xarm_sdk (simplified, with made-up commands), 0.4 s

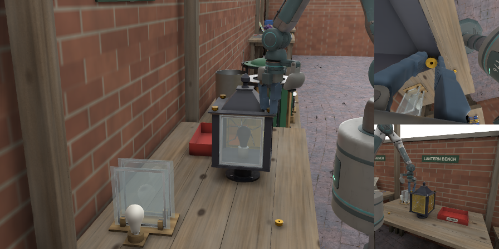R 398 -156 307, 0 0 -100, -85 53 0, 22. Base. Camera 166 1273 684, 35 -89 -29, -93 -36 -1
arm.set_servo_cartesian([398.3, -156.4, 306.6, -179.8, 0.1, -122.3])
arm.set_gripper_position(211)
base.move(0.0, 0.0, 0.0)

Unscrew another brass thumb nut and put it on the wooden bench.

arm.set_servo_cartesian([398.4, -155.5, 322.3, -179.8, 0.1, -122.3])
arm.set_gripper_position(174)
base.move(0.1, 0.0, 0.0)
